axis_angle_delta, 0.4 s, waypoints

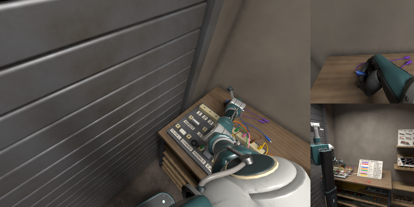R 427 -737 861, 53 -9 -84, -16 -99 1, 1, tips 18 34 106, 19 55 107, 6 45 63, -11 43 56, -22 42 51. Base. Head -25 52. Camera 121 -39 1594, 56 -26 -79, -42 -91 0

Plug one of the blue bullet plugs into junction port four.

position: -2.1 0.1 7.5; rotation: 0.21 0.80 0.56 4.3; gripper: 0.0; thumb: 0.0 1.1 -0.5; index: 0.2 -1.0 -0.5; middle: 0.0 0.0 -0.1; ring: 0.0 0.0 0.0; little: 0.1 -0.1 0.1
base: 0.0 0.0 0.0
head: 0.1 0.0
